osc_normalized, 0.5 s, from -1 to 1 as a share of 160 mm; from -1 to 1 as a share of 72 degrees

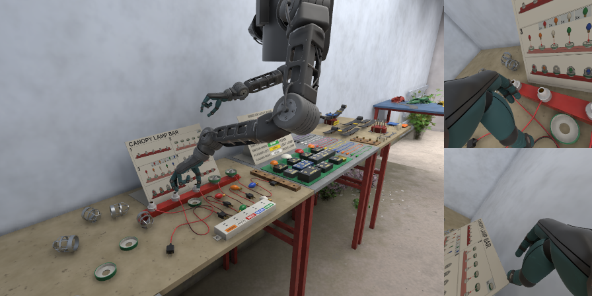R 317 -273 327, 57 10 -81, 80 15 58, 16, tips 15 25 125, 15 69 126, 7 44 74, -10 40 66. L 426 120 111, -1 0 -100, -100 -1 1, 69, tips 15 -5 124, 23 -89 126, 6 -89 125, -10 -40 66. Base. Camera 399 1067 588, -11 -94 -32, -99 13 -2

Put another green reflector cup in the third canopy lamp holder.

[0.000, 0.000, 0.000, 0.000, 0.000, 0.000, 0.66, 0.000, 0.000, 0.000, 0.000, 0.000, 0.000, 0.000, 0.000, 0.000, 0.000, 0.000, 0.000, 0.000, 0.000, 0.000, 0.000, 0.000, 0.000, -0.44, 0.000, 0.000, 0.000, 0.000, 0.000, 0.000, 0.000, 0.000, 0.000, 0.000, 0.000, 0.000, -0.201, -0.141, -0.070]
